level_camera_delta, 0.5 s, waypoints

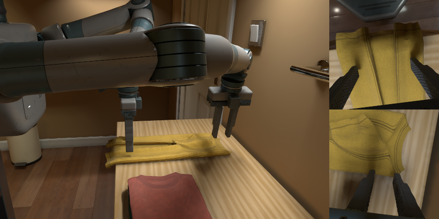R 205 346 742, -3 98 17, 99 0 17, 36. L -114 396 765, 1 100 0, -17 0 99, 104. Base. Camera 1215, 1 34 94, 100 -3 0

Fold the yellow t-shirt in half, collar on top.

R502506502 L546463522498529498486 B500500500
